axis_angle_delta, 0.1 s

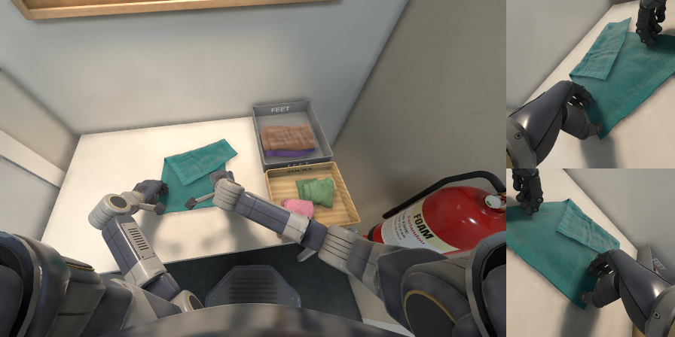R 428 119 824, 3 2 -100, 94 35 3, 42, tips 15 18 125, 21 75 125, 4 76 125, -13 76 121, -28 78 109. L 394 325 825, 3 0 -100, -100 6 -3, 43, tips 15 -18 125, 21 -76 125, 4 -76 126, -13 -75 122, -28 -78 109. Base. Head 0 58. Camera 102 1 1508, 53 0 -85, 0 -100 0

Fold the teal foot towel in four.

right position: 0.0 0.0 -0.9; gripper: 4.3; thumb: 0.0 0.0 0.0; index: 0.0 0.0 0.0; middle: 0.0 0.0 0.0; ring: 0.0 0.0 0.0; little: 0.0 0.0 0.0
left position: 0.0 0.1 -0.9; rotation: 0.39 -0.37 -0.84 0.1; gripper: 4.3; thumb: 0.0 0.1 0.0; index: 0.0 0.0 0.0; middle: 0.0 0.0 0.0; ring: 0.0 0.0 0.0; little: 0.0 0.0 0.0
base: 0.0 0.0 0.0
